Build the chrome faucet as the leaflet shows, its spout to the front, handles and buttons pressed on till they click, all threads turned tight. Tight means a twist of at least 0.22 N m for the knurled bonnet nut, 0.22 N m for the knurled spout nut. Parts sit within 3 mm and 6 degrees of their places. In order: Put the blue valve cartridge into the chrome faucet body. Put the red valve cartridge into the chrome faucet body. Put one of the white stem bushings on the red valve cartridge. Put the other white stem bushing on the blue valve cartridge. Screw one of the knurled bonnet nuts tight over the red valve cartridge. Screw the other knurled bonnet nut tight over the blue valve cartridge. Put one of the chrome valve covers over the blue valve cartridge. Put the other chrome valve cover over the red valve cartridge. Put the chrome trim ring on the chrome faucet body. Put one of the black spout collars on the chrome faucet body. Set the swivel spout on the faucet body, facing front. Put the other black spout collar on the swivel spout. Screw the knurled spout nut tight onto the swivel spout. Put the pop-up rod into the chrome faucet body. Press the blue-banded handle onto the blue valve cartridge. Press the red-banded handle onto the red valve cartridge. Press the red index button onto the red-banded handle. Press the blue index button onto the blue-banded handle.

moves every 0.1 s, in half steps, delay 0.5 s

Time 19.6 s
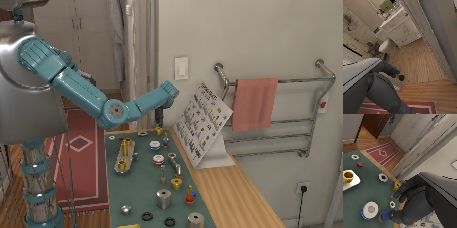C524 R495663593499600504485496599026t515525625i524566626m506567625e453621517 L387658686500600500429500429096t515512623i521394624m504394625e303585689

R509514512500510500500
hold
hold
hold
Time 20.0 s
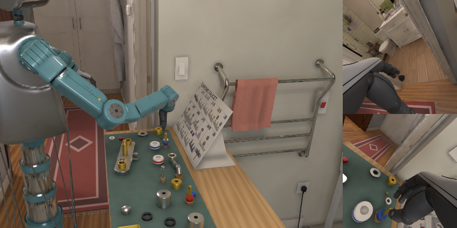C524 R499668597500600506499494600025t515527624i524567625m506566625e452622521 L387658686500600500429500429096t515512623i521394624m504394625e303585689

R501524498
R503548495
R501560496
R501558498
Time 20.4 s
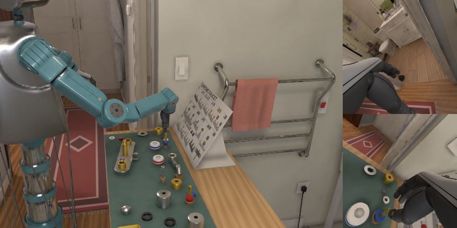C524 R500670599500600506504494600025t515527624i524567625m506566625e452622523 L387658686500600500429500429096t515512623i521394624m504394625e303585689

R501548498
R500534500
R500518500
hold
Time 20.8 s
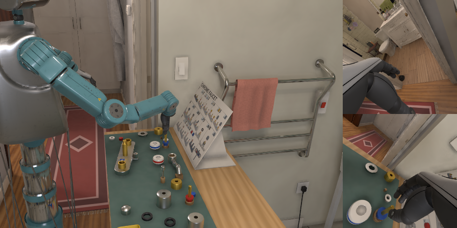C524 R501677598500600506504494600025t515527624i524567625m506566625e451623524 L387658686500600500429500429096t515512623i521394624m504394625e303585689

hold
hold
Rt500505500i500495500m500495500
hold
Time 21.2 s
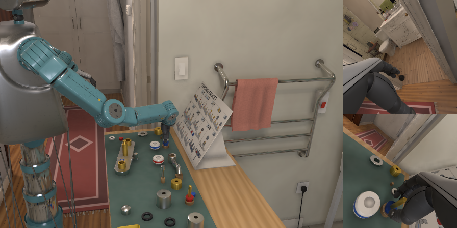C524 R501686598500600506504494600025t515527624i524567625m506566625e450624527 L387658686500600500429500429096t515512623i521394624m504394625e303585689

Rt500505500i500494500m500495500
Rt500505500i500494500m500495500
Rt500505500i500494500m500495500
Rt500505500i500494500m500495500
Rt500505500i500494500m500494500
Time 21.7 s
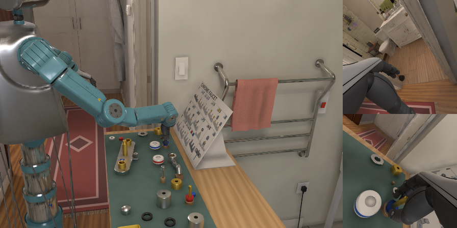C524 R501686598500600506504494600020t515529625i524565626m506564626e450624527 L387658686500600500429500429096t515512623i521394624m504394625e303585689

Rt500505500i500494500m500495500
Rt500503499i499498499m500499499
Rt500509497i498496498m500497498
Rt501515494i498494497m500494496
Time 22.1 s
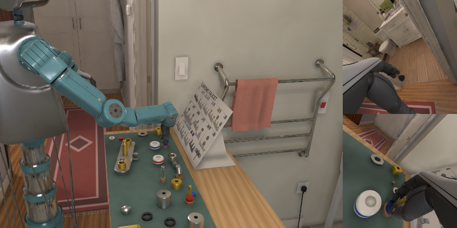C524 R501686598500600506504494600008t515535625i524558626m506558626e450624527 L387658686500600500429500429096t515512623i521394624m504394625e303585689

Rt502516494i498492497m500493496
R499486498t501510496i499494497m500495497
R497464497
R487448483502506499500t500509497i499495498
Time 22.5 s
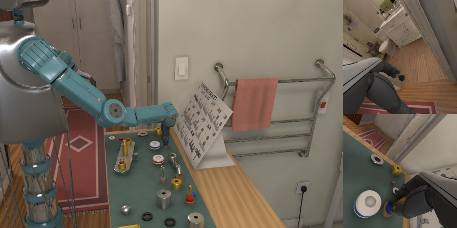C524 R501686598500600506504494600003t515536625i524554626m506555626e450624527 L387658686500600500429500429096t515512623i521394624m504394625e303585689

R469446460500514500500
R451456438500520500500t501510497
R442470426500524500500t501512496i498494498m499494497
R436482421500526500500t501514495i498493497m499493497
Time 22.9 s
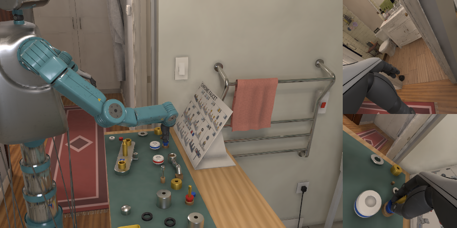C524 R501684598500600506504494600001t516538624i524554625m507555625e450624525 L387658686500600500429500429096t515512623i521394624m504394625e303585689

R436486421501526502500
R436486421501526502500t501514495i498492497
R436486421500526500500
R436488421500528500500
